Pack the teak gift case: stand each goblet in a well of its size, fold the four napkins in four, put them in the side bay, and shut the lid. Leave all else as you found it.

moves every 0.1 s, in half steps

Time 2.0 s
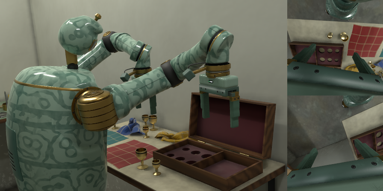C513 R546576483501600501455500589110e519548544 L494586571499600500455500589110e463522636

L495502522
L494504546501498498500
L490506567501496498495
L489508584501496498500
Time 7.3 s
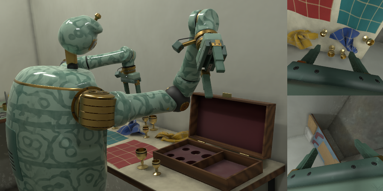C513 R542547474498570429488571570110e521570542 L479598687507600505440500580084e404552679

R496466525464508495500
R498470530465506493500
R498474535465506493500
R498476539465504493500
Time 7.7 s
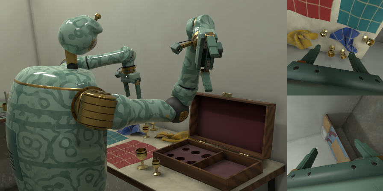C513 R541541481497549413494587549110e520579542 L479598687507600505440500580084e404552679

R498482544464502495500
R497486546466502496500
R494486546466502496500
R491480545466500496500
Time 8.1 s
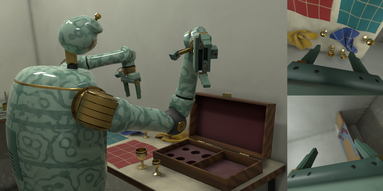C513 R540538491498525403498597525110e517590540 L479598687507600505440500580084e404552679

R481464533465502498500
R468448522463504501500
R463442519465504502500
R464444522465504502500
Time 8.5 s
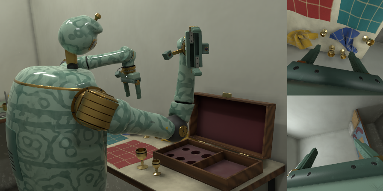C513 R534527497497499400498600499110e517595537 L479598687507600505440500580084e404552679

R465446529465506502500
R468452531465506502500
R468454535463506501500
R469456538463506501500
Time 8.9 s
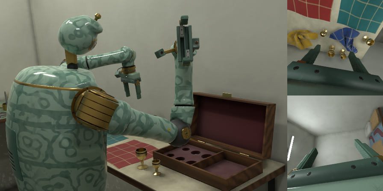C513 R528517504493473404496596473110e519597532 L479598687507600505440500580084e404552679

R470460541465506502500
R469464543463506501500
R470468545464508500500
R473470549464508500500
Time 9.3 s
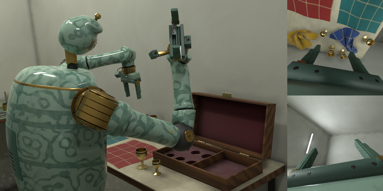C513 R522509514489449415493586449110e521599526 L479598687507600505440500580084e404552679

R474474552464506500500
R474478554464506500500
R475484557464508500500
R476488560464508500500
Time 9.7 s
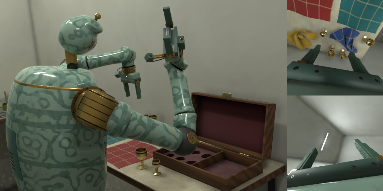C513 R517505526486428432491570429110e522601521 L479598687507600505440500580084e404552679

R476492560465506498500
R477496562463506497500
R480500562463508497500
R480504562465508498500
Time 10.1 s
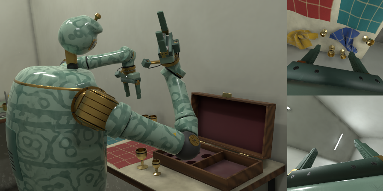C513 R512504540482413454488548413110e524603515 L479598687507600505440500580084e404552679

R482510562465506498500
R482516562465506498500
R483520563463506497500
R483524563463506497500
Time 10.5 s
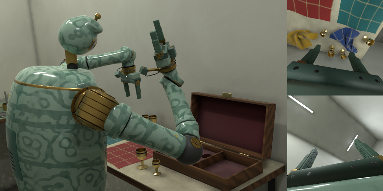C513 R508508553479405479485525404110e525604509 L479598687507600505440500580084e404552679

R485524555468506497500
R489524548472504497500
R492518534480504499500
R494510520489502499500
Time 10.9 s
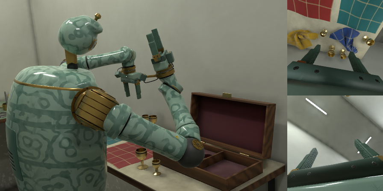C513 R506513563478403497482507402110e525605504 L479598687507600505440500580084e404552679

R495504509494500499500
hold
hold
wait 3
R499496497
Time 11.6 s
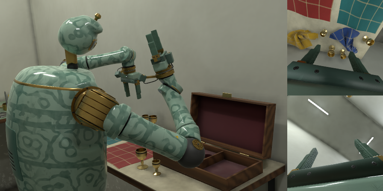C513 R506513563477403498483506402110e525605503 L479598687507600505440500580084e404552679

hold
hold
hold
R495498506497502501500
R491498518492502498500
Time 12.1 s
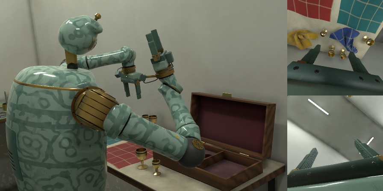C513 R506513564477403499482505402110e525604504 L479598687507600505440500580084e404552679

R484496535483502498500
R481494551477502497496
R473496565471504496500
R472500573465504493500
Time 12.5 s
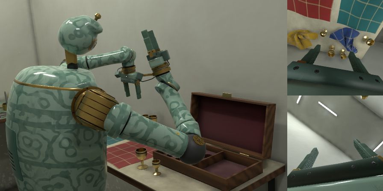C513 R502512574475404515480490402106e527602505 L479598687507600505440500580084e404552679

R467506578463502493500
R466512575464502491496
R464518574463504490500
R465524572463502488500
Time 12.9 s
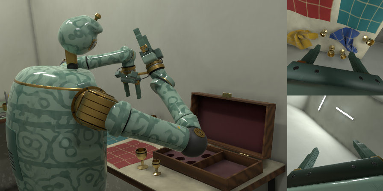C513 R495514590470413539478466409102e528597508 L479598687507600505440500580084e404552679

R464528567464502486500
R465532565464502486496
R464538558464502486500
R464542553465500484500
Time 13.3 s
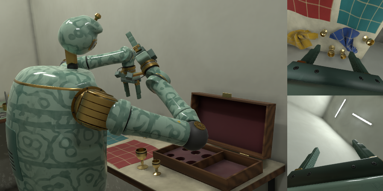C513 R487521604463429560473447420098e530593512 L479598687507600505440500580084e404552679

R464546549466500483500
R465548547466500483496
R466552541468500484500
R466556536467500481500
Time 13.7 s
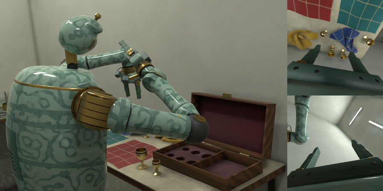C513 R479531614455450574466433434094e531589514 L479598687507600505440500580084e404552679

R468558533468500479500
R468558527468500479497e509470509
R471562521468498479500e510466507
R473564518468498479500e512456504
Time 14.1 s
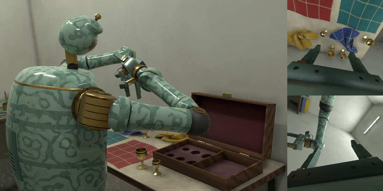C513 R473544620448476582456425450091e533583516 L479598687507600505440500580084e404552679

R476564512470498480500
R478564509471498478497
R480564503471496478500
R482564500469496477500
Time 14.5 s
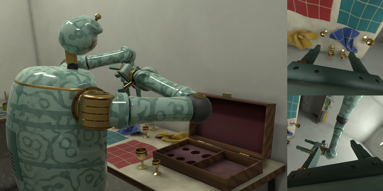C513 R468558623445502583445424466088e535571516 L479598687507600505440500580084e404552679

R487566495470496476500
R488564492472496476496
R491564487472496476500
R493562483472496475500
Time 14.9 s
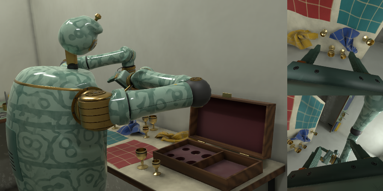C513 R465572621445529579433428480084e535559518 L479598687507600505440500580084e404552679

R497562480472494475500
R500560478473494477497
R505558473472494476500
R507554470472494475500
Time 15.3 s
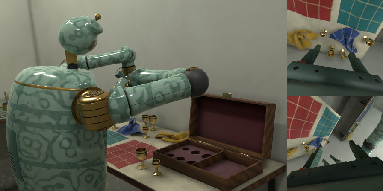C513 R465585617449553568422438490081e533552519 L479598687507600505440500580084e404552679

R510552467473494473500
R511550465474494476497
R515548463472492475500
R517544462472492475500
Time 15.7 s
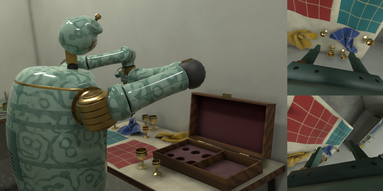C513 R468596609458573553412452496078e531545521 L479598687507600505440500580084e404552679

R521540459475492474500
R525538456475492474497
R527534456474490476500
R529532456472490475500
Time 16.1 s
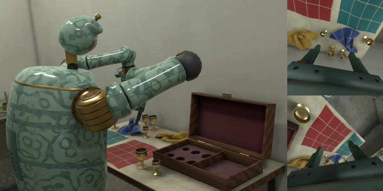C513 R473605600470588536405469497075e529539523 L479598687507600505440500580084e404552679

R530526455474490476500
R533520454475490474497
R535516453474490476500
R535514453474490476500
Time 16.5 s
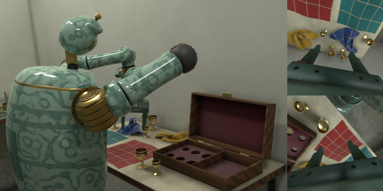C513 R480610591485597517401486494072e526533524 L479598687507600505440500580084e404552679

R533512458478490477500
R529508465480492481500
R520504474485494486500
R513500484491496491500
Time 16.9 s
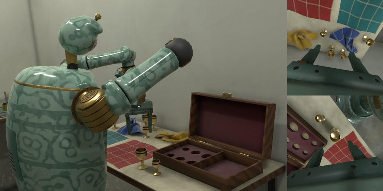C513 R486612583498600502401498489072e523529526 L479598687507600505440500580084e404552679

R505500491496498495500
hold
hold
hold
R500504500500500500497
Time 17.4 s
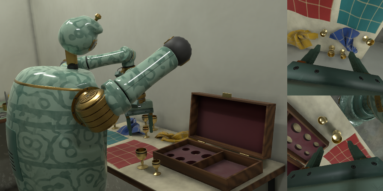C513 R486612582500600500401500488072e522528526 L479598687507600505440500580084e404552679

R497512501
R497526501
R497538501
R496548500
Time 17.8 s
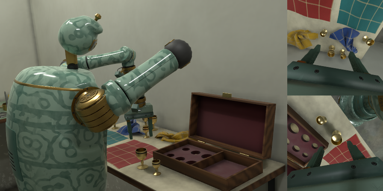C513 R486617583500600500401500488069e523531528 L479598687507600505440500580084e404552679

R495554502
R495556502
R496556500
R496550500
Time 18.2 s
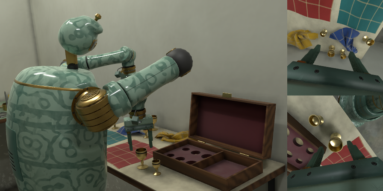C513 R485629583500600500401500488069e524539533 L479598687507600505440500580084e404552679

R497542501
R497528501
R498518499500498500500
hold
